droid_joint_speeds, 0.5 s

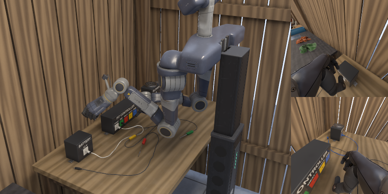R joints -23 11 -16 83 -42 -97 134, 461 -129 77, 46 0 -89, -1 -100 0, 27, tips 16 18 106, 16 76 108, 7 44 74, -10 41 67, -21 39 60. L joints -48 20 54 115 -32 -82 56, 501 258 241, 43 -19 -88, -42 -91 0, 12, tips 18 -28 106, 18 -66 108, 6 -44 74, -9 -40 66, -21 -39 60. Torso joints 713. Base. Camera -475 1344 1048, 47 -77 -44, -86 -51 -1

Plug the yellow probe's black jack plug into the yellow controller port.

[0.47, -0.41, 0.35, 0.40, 0.00, 0.67, -0.69, 0.72, 0.000, 0.000, 0.000, 0.000, 0.000, 0.000, 0.000, 0.000, 0.000, 0.000, 0.000, 0.000, 0.000, 0.000, 0.000, 0.00, 0.00, 0.00, 0.00, 0.00, 0.00, 0.00, 0.88, 0.000, 0.000, 0.000, 0.000, 0.000, 0.000, 0.000, 0.000, 0.000, 0.000, 0.000, 0.000, 0.000, 0.000, 0.000, 0.000, 0.000, 0.000, 0.000]
